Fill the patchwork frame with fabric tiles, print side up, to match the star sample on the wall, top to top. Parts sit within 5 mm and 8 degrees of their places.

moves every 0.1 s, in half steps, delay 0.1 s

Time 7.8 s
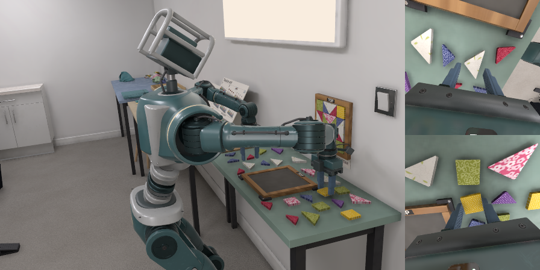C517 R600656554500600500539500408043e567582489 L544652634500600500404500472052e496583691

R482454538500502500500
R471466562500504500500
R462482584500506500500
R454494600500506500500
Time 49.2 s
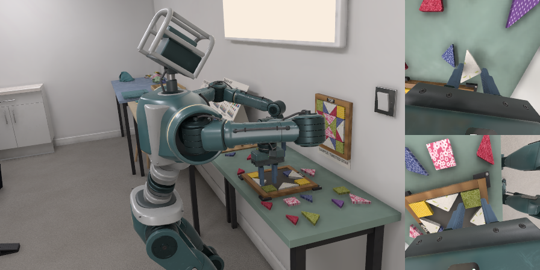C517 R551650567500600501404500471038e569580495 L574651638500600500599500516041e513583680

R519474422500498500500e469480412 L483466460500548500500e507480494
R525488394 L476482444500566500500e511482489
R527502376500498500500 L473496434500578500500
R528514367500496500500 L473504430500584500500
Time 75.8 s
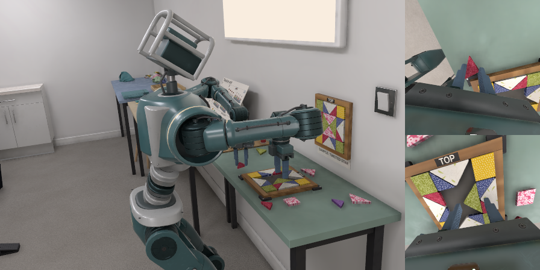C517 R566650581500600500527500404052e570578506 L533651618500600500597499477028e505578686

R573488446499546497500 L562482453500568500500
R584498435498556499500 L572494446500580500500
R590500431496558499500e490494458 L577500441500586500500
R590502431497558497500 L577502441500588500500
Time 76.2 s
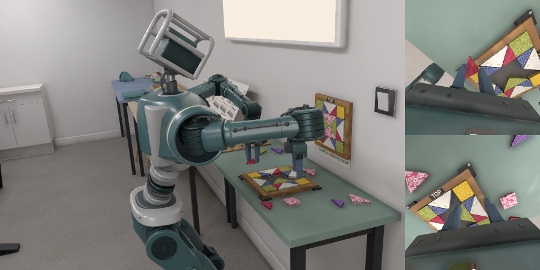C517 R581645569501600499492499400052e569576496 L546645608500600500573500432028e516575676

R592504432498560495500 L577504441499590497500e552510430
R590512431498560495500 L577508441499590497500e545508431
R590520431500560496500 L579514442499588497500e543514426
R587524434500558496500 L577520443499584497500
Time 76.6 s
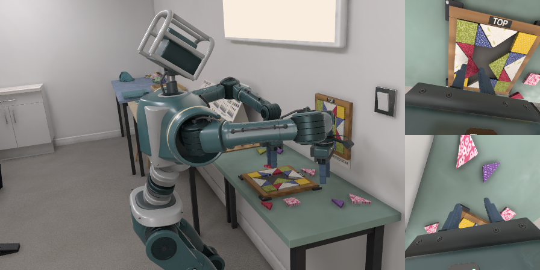C517 R602647554502600496448498414052e567577489 L563646595500600500514500401028e528577660

R576524441500548496500 L566522450501574498500
R560524454500538496500 L553520460501560498500
R538520472499526497500 L534516477501538498500
R519514488499512497500 L516512491501518498500
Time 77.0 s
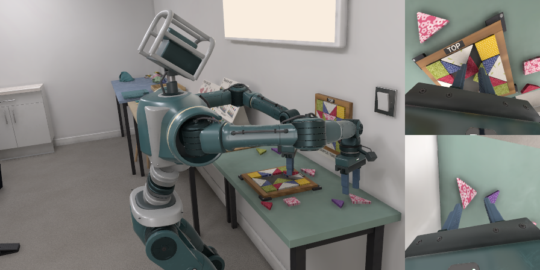C517 R619652541503600495420500440052e567581489 L578650584500600501459501409028e535583645

R508506496 L505506498498508499500
hold
L502500501500500500500
hold
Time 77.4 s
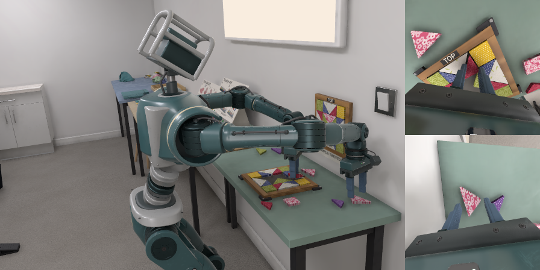C517 R621654539504600495417500444052e567582489 L580652583501600500451500413028e536584642

hold
L499500502500500500490
hold
L500500500
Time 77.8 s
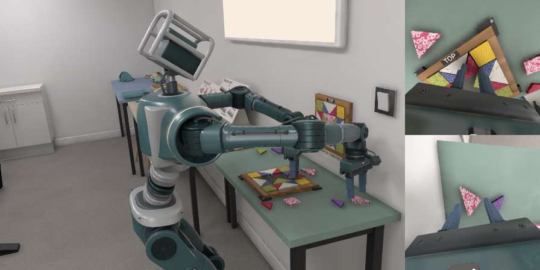C517 R621654539504600495417500444052e567582489 L580652583501600500451501413028e536584642

hold
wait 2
R500508500 L500508500
R500518500 L502514501
R500522500 L504512500
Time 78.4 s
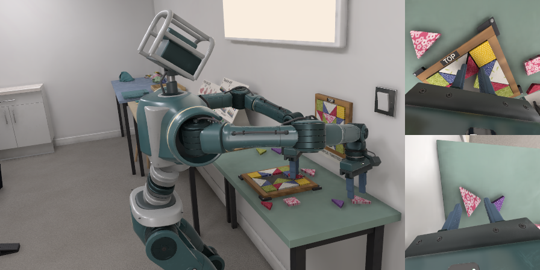C517 R621654539504600495417501444052e567582489 L580653583501600500451501413028e536584642

R500518500 L504508500
R499512502
R499508502500502500481 L502502501500500500510
L500500500500500500506
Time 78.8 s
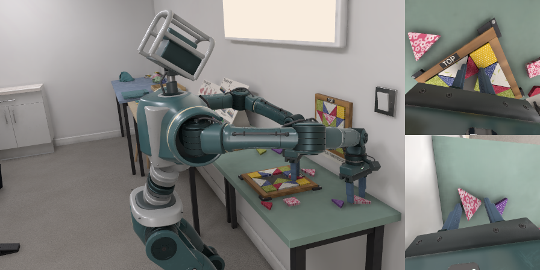C517 R621658539504600495417500444052e568584490 L581655583501600500451501413028e536586642

hold
hold
R500498500 L502498501
R500486500 L502490501
R500472500 L500480500500498500518
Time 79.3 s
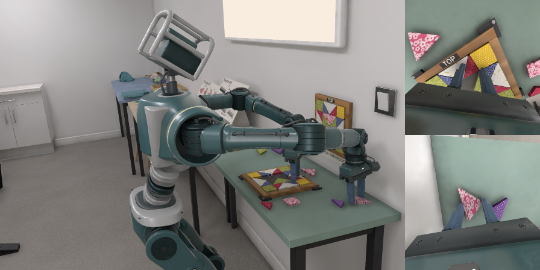C517 R621659539504600495417500445041e568584490 L581654583501600500451501413034e536586642

R494456504 L498472506500494500500
R488448510 L496466518500488500500e493472519
R471454527499504502500e497468501 L491468546500472500500
R452466548499508502500e501474509 L487476576500452500500
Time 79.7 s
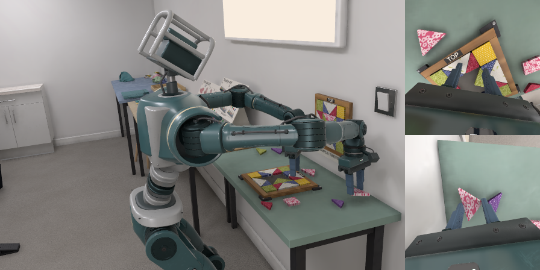C517 R620650540504600495417501445041e567580489 L581649585501600500456501410051e535582644

R434482567500512500500e504484517 L480488604500432500500
R420496577500514500500e505486526 L478498622500420500500
R416498582500514500500e507490533 L477500630499416502500
R413500583500514500500e509492544 L474500631499414502500
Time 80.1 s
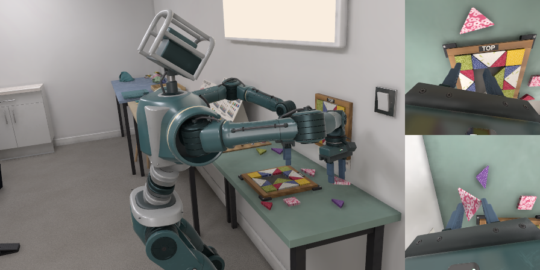C517 R606645554504600494412500452041e568575492 L577645606501600500502500400052e527577662

R413506583499514502500 L475500629502412501500
R414510581499514502500 L475502629502412501500
R416514582502514501500 L475504629499414502500
R419518579502514501500 L477510630499416502500
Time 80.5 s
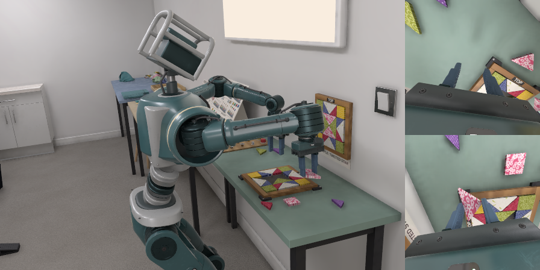C517 R586646572503600493408500462041e570574504 L571646635501600501564500423052e512577680

R430520568500512500500 L478518628502416501500
R443520556500510500500 L477522624502416501500e440506535
R463516535 L479524607500428500500
R482510515502502501500 L485522586502442501500
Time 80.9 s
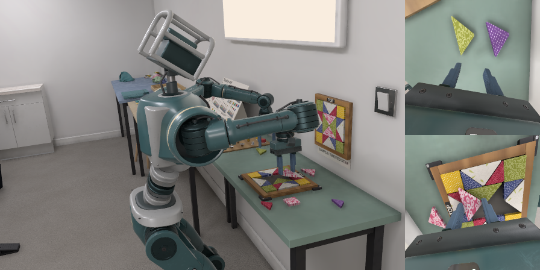C517 R571651587502600493404500471041e570577517 L565649664500600500598500479052e497579691

R494506504 L490518554502464501500
L495514526500484500500
L498508510500494500500
hold
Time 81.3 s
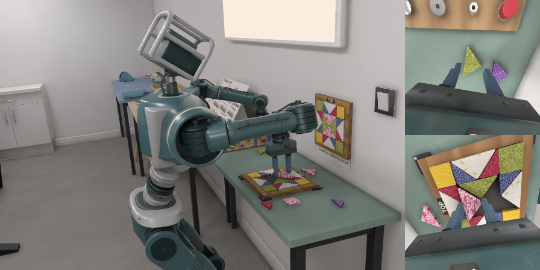C517 R568652589502600494404500472041e570578519 L563653677500600500600500508052e492581693

hold
hold
hold
R502506501 L500508500
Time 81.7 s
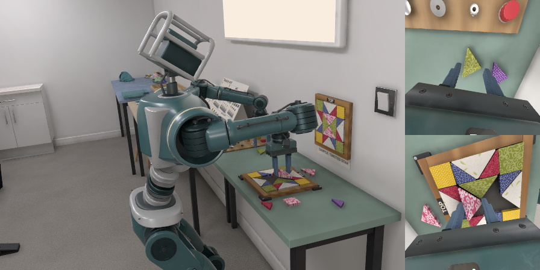C517 R568652589502600494404500471041e570578519 L563654678500600500600500510052e492582693

R502514501 L500516500
R504514500500502500500 L500520500
R507506498 L500520500
R504502500 L500514500
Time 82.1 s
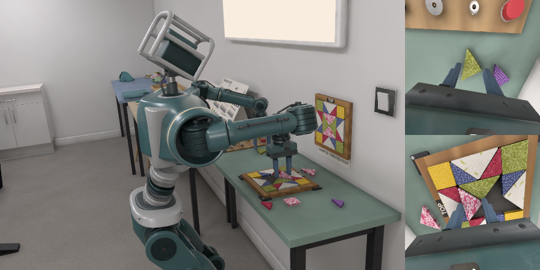C517 R569654589502600494404500472041e570579520 L563657678499600500600500509052e492583693

R502500501500500500510 L500508500499500497481
R500500500500500500506
L500500500500500500500
hold
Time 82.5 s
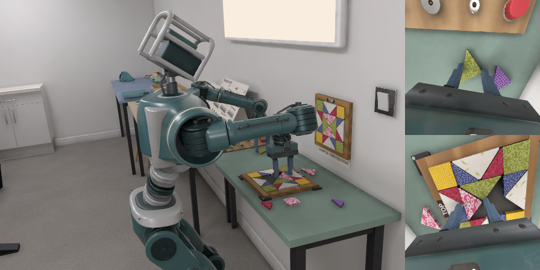C517 R569655589502600494404500472047e570579519 L563659678501600500600499509041e492584693

R500498500 L500498500
R500490500 L500486500
R500480500500498500492 L500472500
R496470494 L500458494500502500500
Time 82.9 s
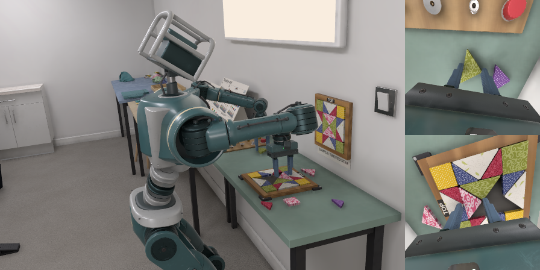C517 R569653589502600494404500472043e570579519 L563656678500600500600500509041e492583693

R492466482 L500450483500508500500e496476500
R480470456502498501500 L498456459500520500500e503476497
R468476431502494501500 L499468434502532501500e516480491
R455490404504492501500 L500482408502542501500
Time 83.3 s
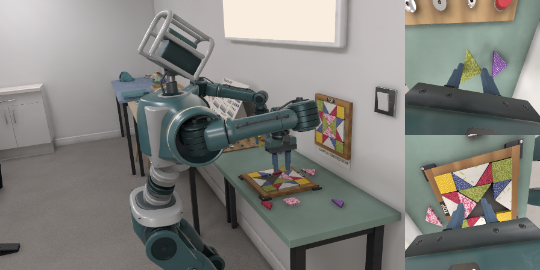C517 R566646582502600495405500470039e570574513 L563647671501600500600499498041e491579693

R446502388504492501500e484492387 L500494391499550502500
R442514380503492503500e474498381 L498500384499554502500
R443522383503492503500 L499500382500556500500
R449528398503492503500 L499500382498554499500
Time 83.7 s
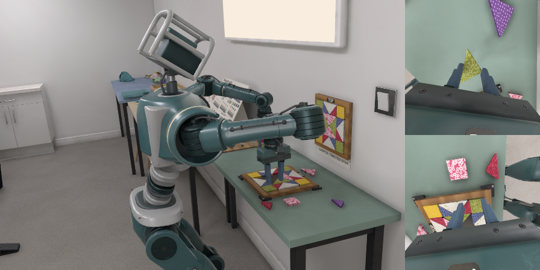C517 R554647557501600498407500464039e566573489 L563645647500600501592500460041e500577689

R459530416503494503500 L499502382498554499500
R475526448502496501500 L498504384500556500500
R488518474 L498508384500554500500e566500437
R495510490 L500514385500554500500e565502430
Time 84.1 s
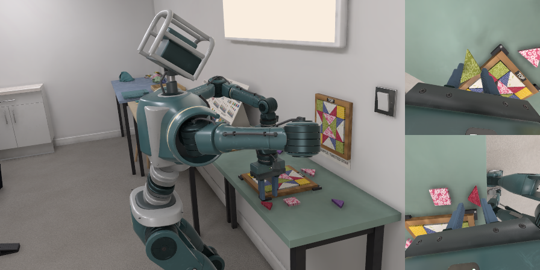C517 R547653542500600501408501461039e558577470 L563646621500600501567501426041e514577679

L500520387498552499500e559508428
R500500500 L500520402498546499500
L499518423500536500500
L499516451500522500500
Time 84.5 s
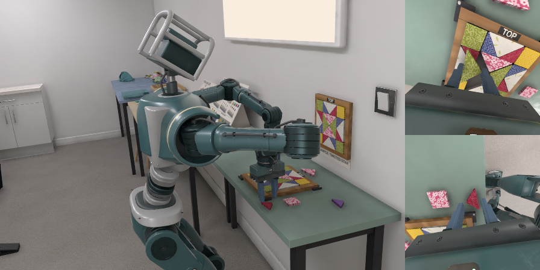C517 R547654541500600501408500460039e557578469 L563650597501600501535501406041e527579663

L500510477498512499500
L501504492
hold
hold
